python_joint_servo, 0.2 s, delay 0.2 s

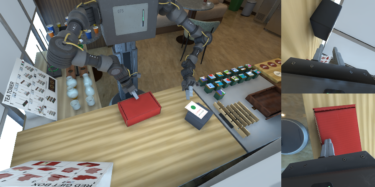R joints 91 24 -123 120 -36 -30 -107, 452 -82 85, 26 37 -89, 95 9 31, 0. L joints 33 52 -85 103 37 -12 -29, 566 240 91, 88 -45 -15, 21 9 97, 32. Torso joints 785. Base. Camera 1025 -266 787, -63 23 -74, 34 94 1
right.servo_j([1.581, 0.426, -2.153, 2.100, -0.622, -0.519, -1.860])
right.gripper.move(0.000)
left.servo_j([0.578, 0.906, -1.491, 1.796, 0.649, -0.201, -0.510])
left.gripper.move(0.032)
torso.move(0.785)
base.move(0.000, 0.000, 0.000)

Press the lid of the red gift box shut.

right.servo_j([1.576, 0.424, -2.154, 2.094, -0.620, -0.517, -1.862])
left.servo_j([0.571, 0.888, -1.484, 1.786, 0.665, -0.227, -0.526])
